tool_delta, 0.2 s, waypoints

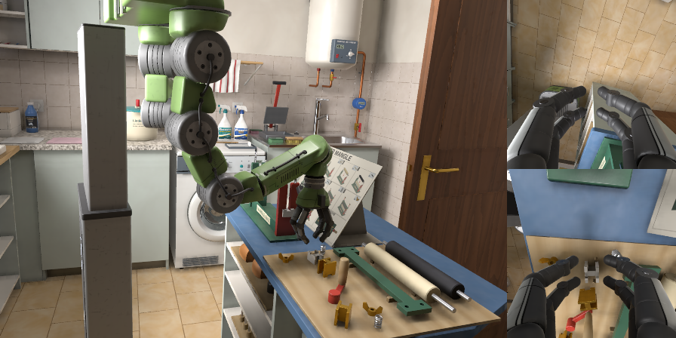R 195 452 1094, 3 100 -7, 92 0 39, 36, tips 18 -26 146, 18 26 147, -18 26 147, -18 -26 146. L -240 328 1758, 0 100 0, 85 0 52, 16, tips 18 16 147, 18 -16 147, -18 -16 147, -18 16 147. Base. Camera 524, 1 23 97, 100 -6 0

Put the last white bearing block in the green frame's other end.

R501500530500500499497t500502500i500497500m500497500r500502500 L500500500t500501499i500500500m500500500r500500500 B500500500
